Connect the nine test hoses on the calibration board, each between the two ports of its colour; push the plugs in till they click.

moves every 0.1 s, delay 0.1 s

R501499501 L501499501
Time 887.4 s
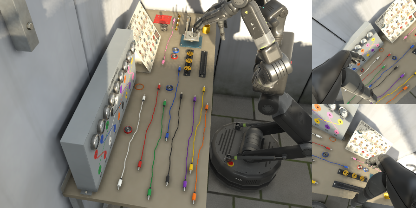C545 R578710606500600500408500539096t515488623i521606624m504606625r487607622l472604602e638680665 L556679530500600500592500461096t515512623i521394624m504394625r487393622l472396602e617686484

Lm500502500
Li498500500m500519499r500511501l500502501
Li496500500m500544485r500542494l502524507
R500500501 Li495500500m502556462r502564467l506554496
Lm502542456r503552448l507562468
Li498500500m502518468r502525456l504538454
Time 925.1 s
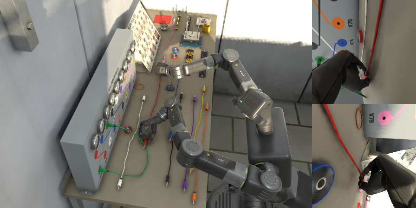C545 R507792606510564576402495518003t514534624i516559625m507544564r490542558l478541552e602755588 L485797479481564425598505480009t513470624i515436626m506457574r490460566l479461559e533760432

R500499499
hold
Lt503496501i501506500
L501499498
Lt502496500i501507499
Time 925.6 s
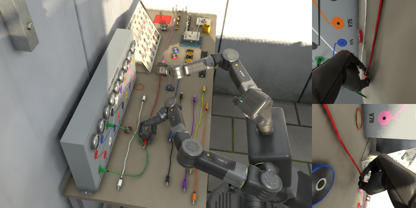C545 R507792606510564576402495518003t514534624i516559625m507544564r490542558l478541552e602755587 L485798478481564425598505480008t513470624i515436626m506457574r490460566l479461559e533760432

Lt502494500i501508500
Lt502497499i500504499
Lt502491498i501508497m500500499r500500499l500500499
Lt503485495i502513494m500500497r500500497l501500497
Lt503482494i503517493
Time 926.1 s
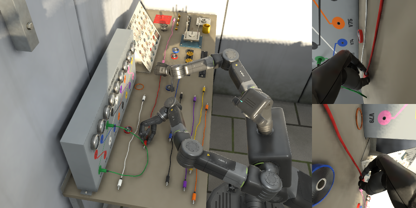C545 R507792606510564576402495518003t514534624i516559625m507544564r490542558l478541552e602755587 L485797478481564425598506480003t513467625i516441626m506457574r490460566l479461559e533760432

L501499499m500500497r500500497
Rt501508498i502492497 L501498499t504480493i504520492m500500497r500500497l500500498
Rt501512497i502488496m500501499r500501499 L501495500t504473489i505527488m500500497l500500498
Rl500501499 L502491501t505472488i505528486m500500497r500500497l500499498
R502497496500499500500t501513496 L503484502501501500500i503528486m500500497r500500497l501499498
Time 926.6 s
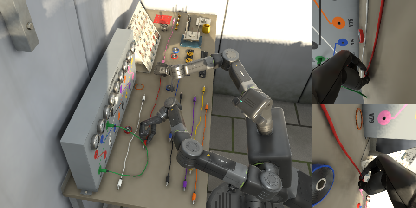C545 R507792606510564576402495518002t514534624i517559625m507544564r490542557l478541552e602755587 L485797478481564425598506480001t513465624i518442626m506456569r490460561l479461555e533760432

R503495490500497500500t502512496m500500499r499500499 L504477500501502500500t505479492i502521491m500500497l500499498
R505490478500494499500 L508473495501506499500t505487496i502513495m500500497r500499497l500499498
R506485466499491497500 L510474489501509498500m500500497l500499498
R508480454499489496500e502489498 L512477484501511497500e496479470
R509479447498487495500e501487497 L514479480501513496500t503486496i501514495m500499498r499499499l500499499e498473465
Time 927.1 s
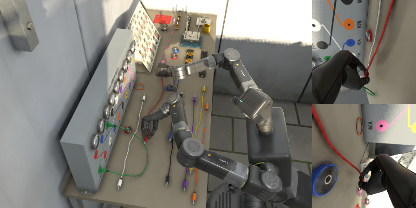C545 R508789600506565576401497511002t513534624i516559625m507545563r489543556l478542551e603754588 L487787478477565428596504473002t514466624i517442626m507456565r491459557l479459552e533754428

R510477445499486495500e500486496 L516479479501514496500e501470462
R510477445498485495500t502515495i502485494e498487495 L516479478502514496500t503485495i502515495r499499499e504473461
R510477445498485495500t503517494i503482493e497484494 L516480479502514496500t503481493i503518493r500498499e505479461
R510478445498485495500t503520493i503480492 L516480478502514495500t502484495i502515495
R510477445499486495500t503518494i503482493 L515479478502514495500t502486496i502514495
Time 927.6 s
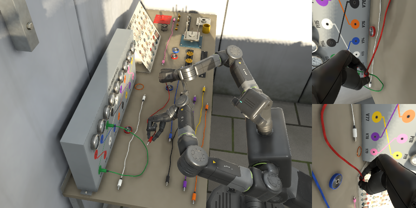C545 R512779574493567574401504487002t513534624i516559625m507545563r489543556l478542551e603748586 L493778469465568436588500452002t514466624i516442626m507455563r490458556l478458551e533741409

R510478445499486495500t504520493i504481492 L515479478502514496500
R509477445498485495500t503513496i502488496r500501499 L515480479501514496500
R510478446498485495500t503515495i502486495e489480485 L515480479501514496500
R510478447498486495500t503512496i500487495e489478484 L514480479501513496500
R509480451499488496500t503511497i501488496e489480484 L513481480502512497500
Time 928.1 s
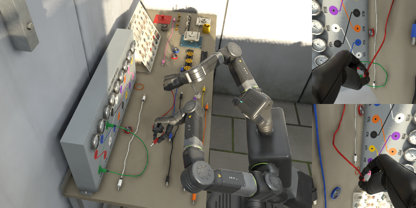C545 R516769547481569569408512463002t513535624i517559625m507545563r490543556l478542551e599739581 L500769459456572447573495432002t514466625i516441626m507455563r490457556l478458551e535738390

R507484462499490497500t503513496i502487495e490486487 L510485484502510497500
R504490475499493497500t502512497i501488496 L507491490501507498500
R502494488t502512496i502488496 L504494495
hold
R501499499
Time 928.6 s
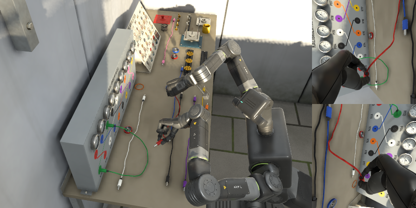C545 R518763531474571565415516449002t514534624i516559625m507545563r490543556l478542551e595732575 L504763453451575455562494422002t514466625i516441626m507455563r490457556l478458551e538738379

L501499500
R501498499
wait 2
R501499500
hold
R502499500
hold
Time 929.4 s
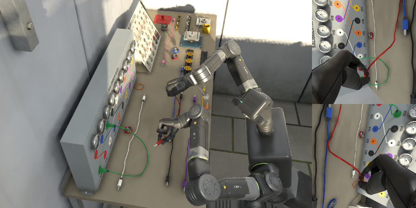C545 R518763531475572565415516449002t514534624i516559625m507545563r490543556l478542551e595732575 L504763453451575455563494422002t514466625i516441626m507455563r490457556l478458551e538738379

hold
hold
B501504500
B504516500
B509531500
B512540500
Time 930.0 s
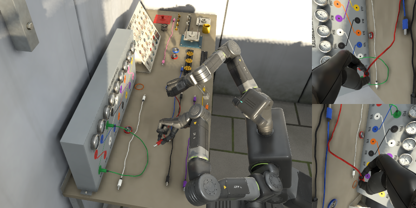C545 R518763530474572565415515449002t514534624i516559625m507545563r490543556l478542551e594732573 L504763452451574455563494422002t514466625i516441626m507455563r490457556l478458551e537738376

B512539500
B508528500
hold
hold
hold
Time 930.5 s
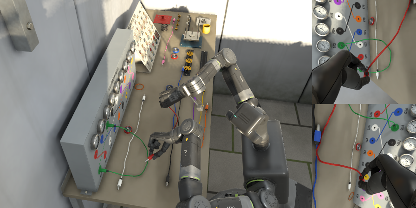C545 R509763512475571566415517450002t514534624i516559625m507545563r490543556l478542551e587733558 L495763434452575456563494422002t514466625i516441626m507455563r490457556l478458551e530738362

hold
hold
hold
hold
hold
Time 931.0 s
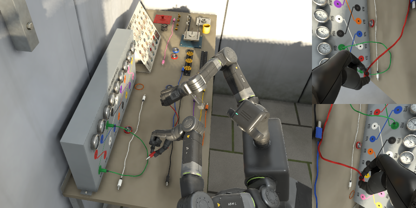C545 R510763514475572565415516449002t514534624i516559625m507545563r490543556l478542551e587732559 L496763436451575455563494422002t514466625i516441626m507455563r490457556l478458551e530738362

hold
hold
hold
R499499491500498500500 L499497496501502500500
R497499481500496501500 L496495493501504501500
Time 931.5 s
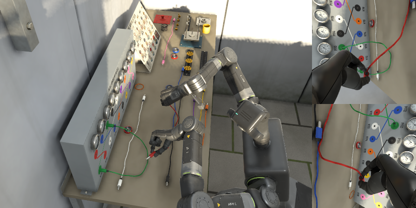C545 R510763514475572565415516449002t514534624i516559625m507545563r490543556l478542551e587732559 L496763437451575455563494422002t514466625i516441626m507455563r490457556l478458551e530738362

R493499466500492501500 L492493488502508502500
R490499454499488502500 L489491484502511502500
R488500445499486502500e476490476 L486489481503514502500
R487500442499485502500e474491473 L485488480504514503500
R487500441499485502500e473492471 L485488479504515503500
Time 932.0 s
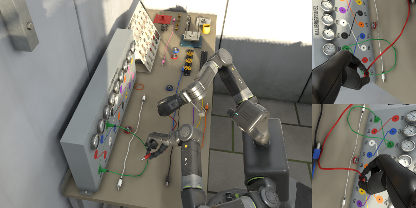C545 R505763495463571559424514436002t514534624i516559625m507545563r490543556l478542551e580730552 L491759431443575466549498413002t514466625i516441626m507455563r490457556l478458551e532742353

R486500440499484502500t503512497e472496470 L485488480504515503500
R486500441499485502500t504513496i502487495e473497469 L485488481503515502500
R486501442499485502500t503512497i501488496e474500469 L484489481503514502500
R487500443498485502500t503515495i502485495e476501469 L484488481503514503500
R486500444498484503500t503518493i503483493e476504469 L484489481504515503500t502485495i502516494
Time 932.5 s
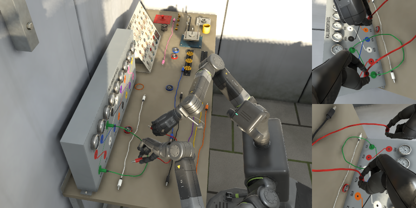C545 R497764466447571547443511419002t515534624i516559625m507545563r490543556l478542551e567727537 L482754422434574486526505404002t514466625i516441626m507455563r490457556l478458551e537750339

R483501449498484503500t503521492i504480492e477507470 L483488484504515503500t502486496i502514495
R477505457499484503500t503523491i503478490 L481490487503515504500
R467510474500484504500t504525490i503475488 L477494494502516505500
R457513489500484505500t505526489i500474487 L474496500502516506500
R451516501500485505500t508525490 L471499506503515506500
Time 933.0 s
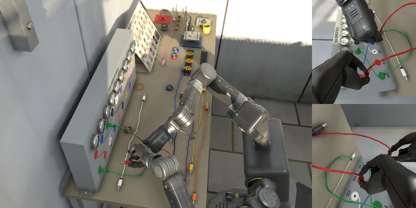C545 R484766445434569530465508406000t511536623i519558625m507545563r490543556l478542551e556731524 L472750416429570508500512401002t514466625i516441626m507455563r490457556l478458551e539757333

R451518506500486505500t510526489i504475488e484530500 L471500509503513506500
R456520505500490504500e486527496 L472502510502510505500
R463520502500494503500e487523491 L475504511500506504500
R471520499500497502500 L477505512
R476518499t502525490i504478490 L479505512
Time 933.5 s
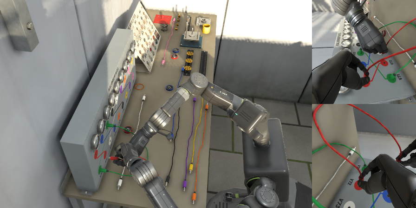C545 R462776445426565518482507402002t517534624i516558625m507545563r490543556l478542551e548744523 L458751421426564522482514403002t514466625i517441626m507455563r490457556l478458551e534762340

R483515499t501523491i504480491 L484505510500500500500
R488509499t499514495i502487495l500500499 L490503507
R495504500t499512496i499489496 L496500503
Rt502511496i497488495l501500500
Ri500488496
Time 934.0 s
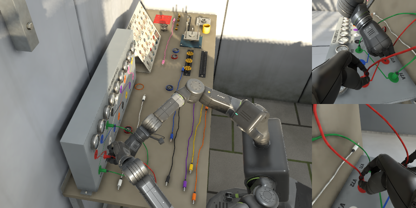C545 R455782444425564518482507402002t514534624i516559625m507545563r490543555l477542550e544750518 L451753425426564523482514403002t514466625i517441626m507455563r490457556l478458551e530762346

Rt503512496
hold
hold
hold
R501499502 L502498503
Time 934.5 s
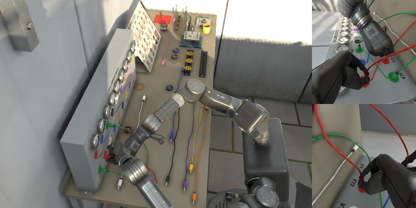C545 R455782444425564518482507402002t516534624i516559625m507545563r490544556l478542551e544750519 L451753425426564523482514403002t514466625i517441626m507455563r490457556l478458551e530762346

L502497504
hold
hold
R502498501t501512497
hold
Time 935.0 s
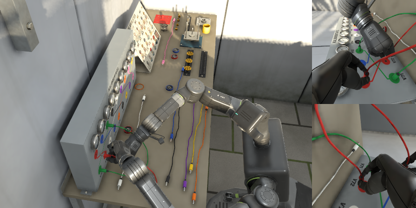C545 R455782445425564518482507402002t516534624i516559625m507545563r490544556l478542551e545750519 L451753425426564523482514403002t514466625i517441626m507455563r490457556l478458551e530762346

hold
R500498501500500501500 L500498501500499500500
R499497502500499501500 L498498501500498501500
R497497502500499502500 L496498502500498501500
R496497503 L495498502500498501500
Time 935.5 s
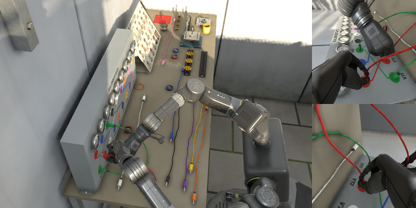C545 R454782445425563518483507402002t515534624i516559625m507545563r490544556l478542551e545750519 L451753425426563521484514402002t514466625i517441626m507455563r490457556l478458551e529762347

R494498502t500512496 L493498502
R494499502 L493499502
R494499502 L493499502
R495499503 L495499502
hold
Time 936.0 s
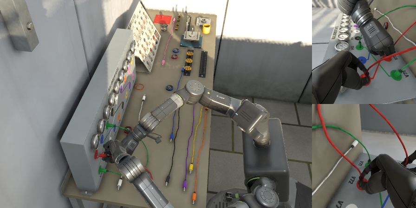C545 R451781446424563517483507402002t514534624i516559625m507545563r490544556l478542551e544752518 L447753426425563521485514402002t514466625i517441626m507455563r490457556l478458551e528762349

hold
Lt502486495i502515495
Li501514495
hold
Lt502485495i502515494
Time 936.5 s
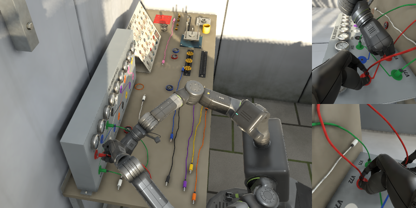C545 R450781446424563517483507402002t514534624i516559625m507545563r490544556l478542551e544752517 L446753426425563521485514402002t514466624i516441626m507455563r490457556l478458551e528762350

R499499502 L498499500t503481494i503519493
R496499503 L495500500t503478492i504521491e498497504
R493500504i502487495 L492500501t504475490i505524489
R490500505t502515495i503484494 L490500501t504473489i505526488
R491500505t502518494i503482493 L490501502t504471487i504527487
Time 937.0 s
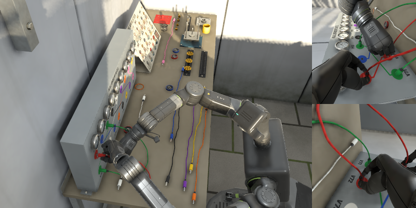C545 R449781446424563517483507402002t514534624i516558625m507545563r490544556l478542551e543753517 L445753426425563521485514402002t514466624i516442625m507455563r490457556l478458551e528761350

Rt502522492i504480492
Rt502524490i504477490
Rt502526489i503474488 Lt503472488
Ri500473487
Ri503473487
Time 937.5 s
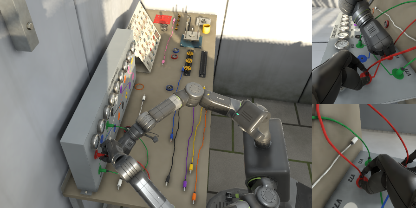C545 R448781447424563517483506402001t514536624i517559625m507545563r490544556l478542551e543754516 L444753426425563521485514402002t514465624i516442625m507455563r490457556l478458551e527761352

R496500504t504529486i505468483 L495501500t504467484i506532483
R493500505t505531484i506466481 L493501500t504465483i506534482
R490500506 L490502500t505464482i507534481
R488500508 L486503500
R486501509 L483504500
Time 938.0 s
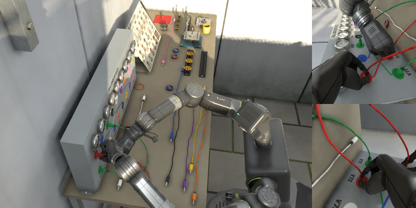C545 R447781447424563517484506402001t515536623i516559625m507545563r490544556l478542551e542755515 L444753426425563521484514402001t515465624i517442625m507455563r490457556l478458551e527761353

R484501511501501501500t504532484i506467482 L482504499
R483502511 L481505499
R483502511e500499496 L483506499
hold
hold
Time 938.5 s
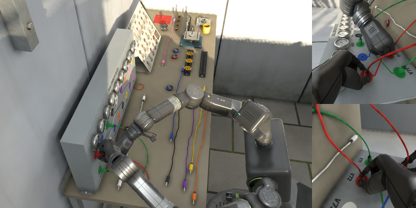C545 R446781447424563516485507401000t517537623i517560625m507545563r490544556l478542551e542756513 L442752427425563522484514402001t518464624i516441626m507455563r490457556l478458551e526761355

hold
R489501509500501501500t501521491i503477490 L488505499t501477490i504525489
R491501508t500505498i500494498 L490504499t500494498i501506498
R495500506t500499500i499500500 L495502499500499500500t500501500i500499500
R501498502500501500500t499498500i499500500 L501500500t499502500
R512492499t499497500i500499499 L510497499t499502500i499499500
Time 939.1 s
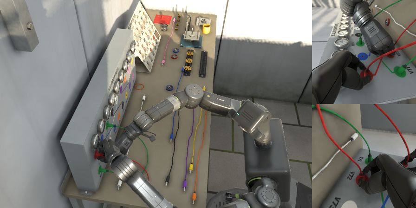C545 R445782448424562517484507402002t517537623i516563626m507545563r490544556l478542551e542755513 L441752427425562522484514402003t519465624i516438626m507455563r490457556l478458551e526761355

R523486497t499497500i500500499 L520493497500500499500t499502500
R536480497500500500500 L535490493t500504500i500498499
R546477498500501499500 L545489488500501500500t500503500i500498499e516499470
R552478498500504498500t500498501m500499504r500499502l500499501 L546493485499501498500t499502500m500500502r500501502l500501501e518499470
R555480498499506497500t499497501i499500500m500499506r501497504l501498505 L542497485499501496500t498501500i499500500m500503504r500504503l501503503e517498474
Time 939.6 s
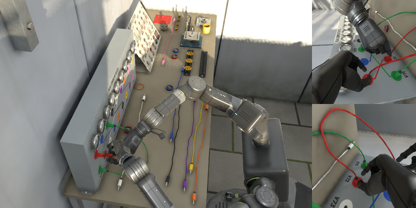C545 R458774446424563517483507402005t517533623i516563625m507545563r490544556l478542551e546748521 L454750423425563522484514402008t518469624i516436625m507455563r490457556l478458551e530761345

R556482497499510495500t499497501m499500507r500498506l500498504e518469509 L532500488498499494500m500500507r500501505l500501504
R556482497499513494500t499498501r500499503l501498504 L523500491498497492500t498501501m500500508r500501503l500501503
R553482500499516495500m500500502r500500502l500499504 L518500494497496491500m500499506r500499505l500499504
R548484507499517495500m500500502r500500502l501499504 L518499494497496491500m499500505r500501505l501501504
R538488522500518496500m500500502e517478504 L518500493497496492500t499500500r500501505l501501504
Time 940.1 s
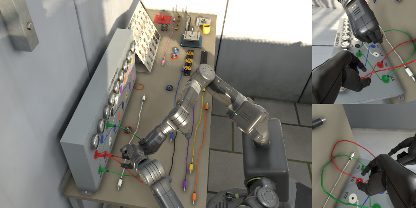C545 R485766446433568530465507407009t516530624i515564625m506544570r490541561l478539557e555733525 L467750417432571517489513401009t516470625i515436625m507456572r490459562l478460556e536759337

R529492536500519496500m500500502r500500502e519482512 L518500492497495492500r500500502
R521495549501520496500m500500502r500500502l500500501e520488519 L519501491497495493500m500500501r500500501
R518497554501521496500m500500502r500500502e520492522 L520501492497495493500
R516498557502521497500m500500502r500500502e520495522 L520502491497495493500
R516497556502521498500e520496522 L520501491496495493500
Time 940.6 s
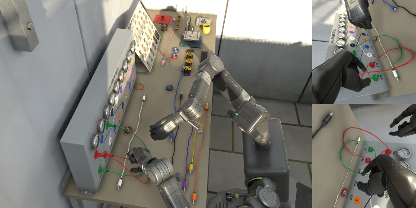C545 R498764466451571550437511423009t516530624i515564625m506544573r490541565l478539559e565725532 L476751412440580508498509400009t515470625i515436625m506457574r490460566l479461559e539757334

R515498556502520497500r500499501e519498521 L520501490496495493500
R513499556501520497500e518500521 L520500491497495493500
R507502556501520499500e516503520 L520501491498495495500
R499507555502520501500e511507518 L520501492498495497500
R489512553502519503500e505510514 L519502491498495499500
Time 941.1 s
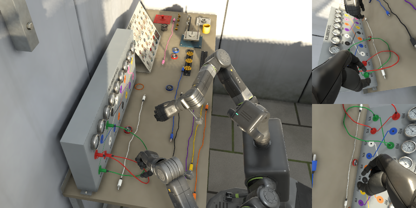C545 R504764493472571564416514448008t515530624i515564625m506544574r490540566l478539560e575724543 L486753407448586499507504400009t515470625i515436625m506457574r490460566l479461559e543754330

R482516552502519505500e501512512 L518501491498495500500
R478518552502518506500e497514510 L518501491499495502500
R476519552503518506500e495514508 L518501492499495502500
R476519552503518506500 L519501492499496502500
R476520552502518507500 L519502492498496502500
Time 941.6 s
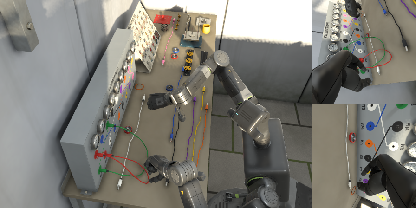C545 R495772519488567573403508477008t515530624i515564625m506544574r490540566l478539560e576730549 L494754402447585493516502401009t515470625i515436625m506457574r490460566l479461559e549755325

R476519552502518507500 L518501491499495502500
R476518551502518506500e489514500 L518501492499495502500
R477517549502517506500e487513497 L518501492499496502500
R479516545502516506500e487512496 L517501492499496502500
R484512535501512504500e487512496 L513500494499497501500
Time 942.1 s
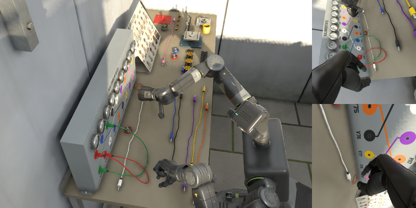C545 R484781544505565576400499507008t515530624i515564625m506544574r490540566l478539560e571737551 L502755398445583488523500403009t515470625i515436625m506457574r490460566l479461559e554756320

R489508524501508503500 L509500496499498501500
R495503511 L505500499
R499501504
hold
R501499500
hold
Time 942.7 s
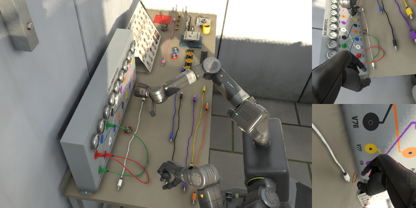C545 R480785552510564576402495517008t515530624i515564625m506544574r490540566l478539560e568741550 L505755396444582485525500403009t515470625i515436625m506457574r490460566l479461559e556757319

hold
hold
R501499499
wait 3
R501504500
R501511500
